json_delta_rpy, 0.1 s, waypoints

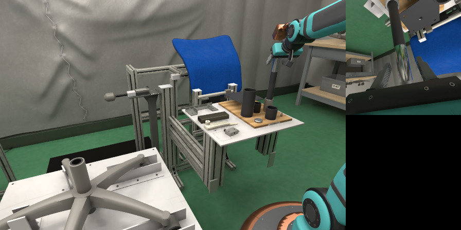R 581 -215 268, 71 -29 -64, 38 93 0, 61. Base. Camera -173 577 471, 85 -30 -43, -35 -94 -3

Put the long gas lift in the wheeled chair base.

{"arm": {"position": {"x": 14.7, "y": -5.9, "z": -13.8}, "rotation": {"roll": -0.4, "pitch": 0.4, "yaw": 0.2}}}
